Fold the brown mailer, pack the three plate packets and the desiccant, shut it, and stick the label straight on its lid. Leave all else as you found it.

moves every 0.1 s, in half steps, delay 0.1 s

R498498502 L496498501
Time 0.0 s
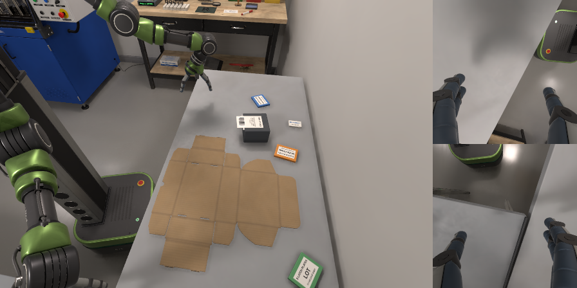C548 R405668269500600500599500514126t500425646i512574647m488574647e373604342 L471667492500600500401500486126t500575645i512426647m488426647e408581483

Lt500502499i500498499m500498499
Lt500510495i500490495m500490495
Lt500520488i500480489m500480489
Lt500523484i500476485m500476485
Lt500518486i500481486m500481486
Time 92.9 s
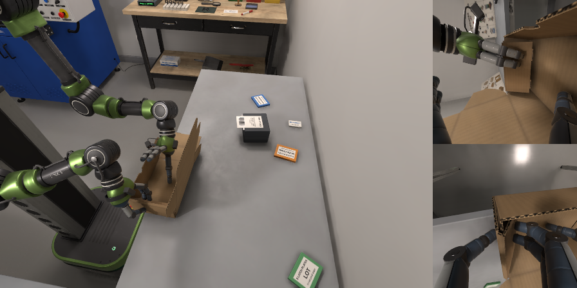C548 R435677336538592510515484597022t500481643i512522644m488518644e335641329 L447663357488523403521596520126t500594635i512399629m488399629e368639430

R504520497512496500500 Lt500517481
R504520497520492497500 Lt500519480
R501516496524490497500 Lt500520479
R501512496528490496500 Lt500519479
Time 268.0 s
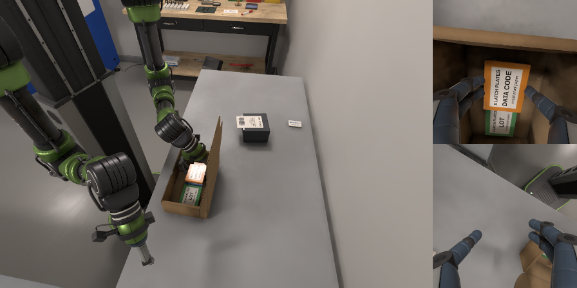C548 R450651297500600500458500591078t500452645i512548647m488547647e381638354 L478680372499600500598501481064t500541645i512460647m488460646e436637456

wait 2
L498502502t500486499i500511499m500513499
Lt500495500i500504500m500504500
Lt500501500i500499500m500499500
L498500502t500502500i500498500m500498500
Lt500503500i500497500m500497500
Lt500504500i500496500m500496500
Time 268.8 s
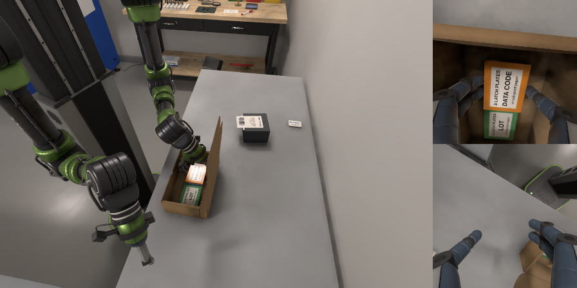C548 R450651297500600500458500591078t500452645i512548647m488547647e381638354 L478681372499600500598501482069t500544645i512458647m488457646e436637457

Lt500504500
Lt500502500
L498496500
L498478500
L498454500
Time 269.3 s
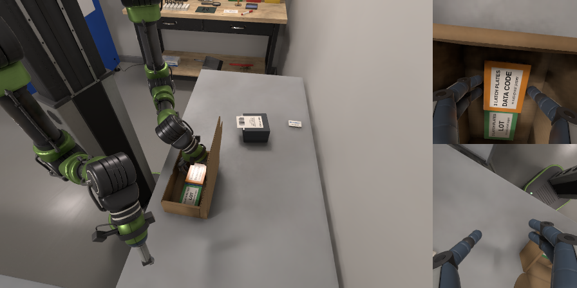C548 R450651297500600500458500591078t500452645i512548647m488547647e381638354 L478681372500600500598500482076t500547645i512454647m488454646e436637457

L494420503
L490396503
L486394504
L484410504
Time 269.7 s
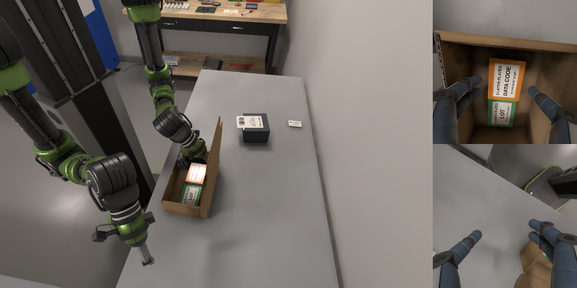C548 R450651297500600500458500591078t500452645i512548647m488547647e381638354 L477671372500600500598500482076t500547645i512454647m488454646e437637455

L488442504
hold
hold
L498496502
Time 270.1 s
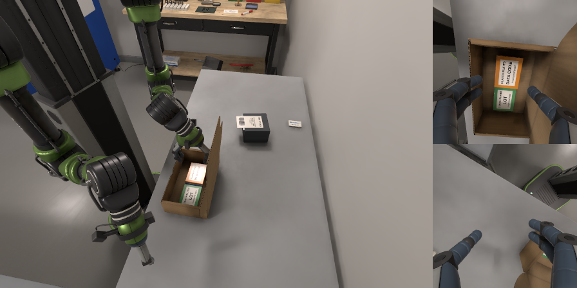C548 R450651297500600500458500591078t500452645i512548647m488547647e381638354 L476660372500600500598500482076t500547645i512454647m488454646e438638452

hold
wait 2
L498498516504496497500t500502500i500498500m500498500
L497498537506494497500
L497496571512488496500i500498500
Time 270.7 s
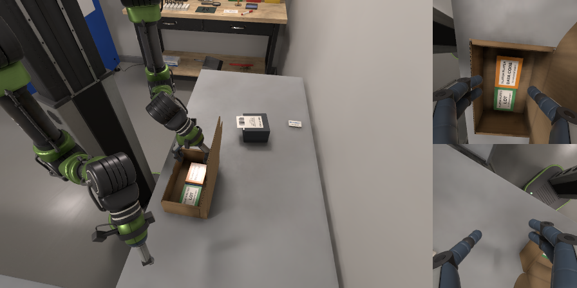C548 R450651297500600500458500591078t500452645i512548647m488547647e381638354 L476660372500600500598500482076t500547645i512454647m488454646e438638452

L499496601516482496500
L505496624518476498500
L510498636518472500500
L519500639514468502500
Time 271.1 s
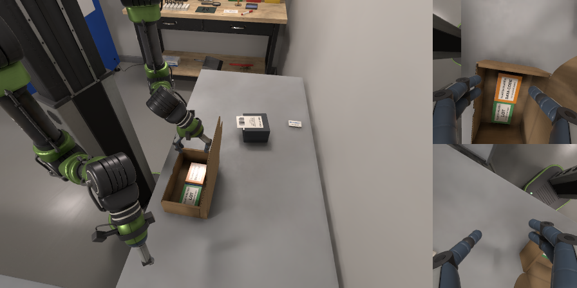C548 R450651297500600500458500591078t500452645i512548647m488547647e381638354 L476659385501600507600499490079t500549645i512452647m488453646e435637460

L532502633509466505500
L554502614501468508500
L577498589493472507500
L602488553486482504500
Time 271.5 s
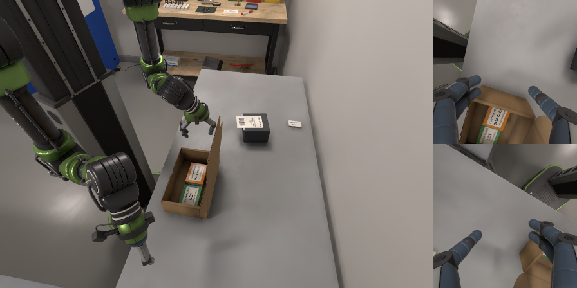C548 R450651297500600500458500591078t500452645i512548647m488547647e381638354 L480659407497599512600502508079t500549645i512452647m488452646e428634470

L620478524483490496500
L630468507485494492500
L632462502487494490500
L629462511493482491500
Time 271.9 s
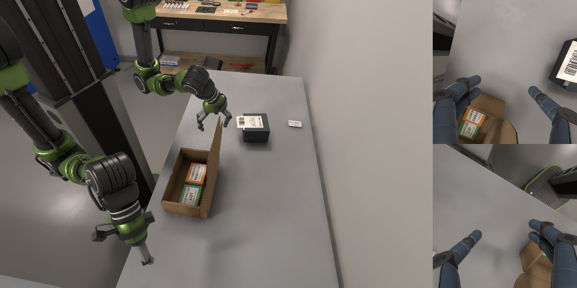C548 R450651297500600500458500591078t500452645i512548647m488547647e381638354 L497657413495600504599505516079t500549645i512452647m488452646e424636461

L624466524497472492500
L622474534501460496500
L620480538502456498500
L620486538502452502500
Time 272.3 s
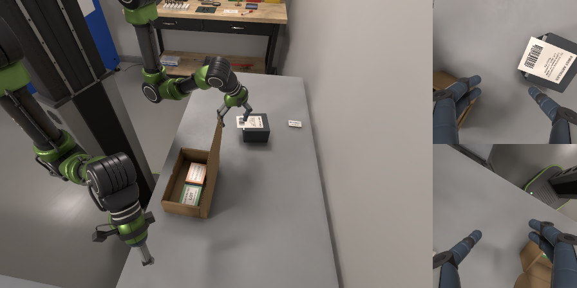C548 R451651297500600500458500591078t500452645i512548647m488547647e381638354 L517652415498600500596502528079t500549645i512452647m488452646e437638449

L622492534500452502500
L623498532500450502500
L625504530502452502500
L627512529502452502500
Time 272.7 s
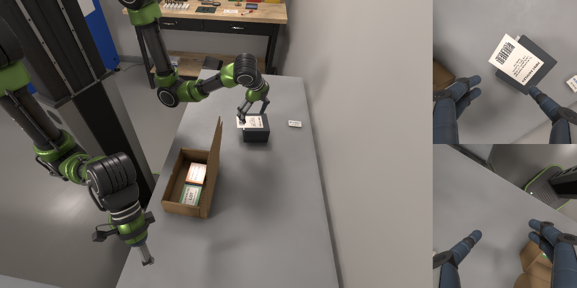C548 R450651297500600500458500591078t500452645i512548647m488547647e380638354 L537651421496600500585503552079t500549645i512452647m488452646e454636441

L629518529502452502500
L629526531502452500500
L628532533502452498500
L624540538502452498500
